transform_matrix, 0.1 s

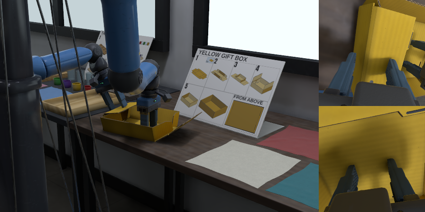R 424 -55 15, 0 0 -100, 99 12 0, 51. L 403 84 80, 22 -34 -91, 10 -92 37, 51. Base. Camera -770 -973 553, 77 56 -29, 59 -81 1
right matrix: -0.120 0.993 0.002 0.424 0.993 0.120 -0.002 -0.055 -0.002 0.002 -1.000 0.015; gripper: 0.051
left matrix: 0.971 0.099 0.218 0.403 0.171 -0.925 -0.340 0.084 0.168 0.368 -0.915 0.080; gripper: 0.051
base: 0.000 0.000 0.000

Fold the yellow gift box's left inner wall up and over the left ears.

right matrix: -0.119 0.993 -0.002 0.422 0.993 0.119 -0.003 -0.055 -0.003 -0.002 -1.000 0.007
left matrix: 0.972 0.103 0.212 0.403 0.169 -0.931 -0.322 0.093 0.164 0.349 -0.923 0.073; gripper: 0.050
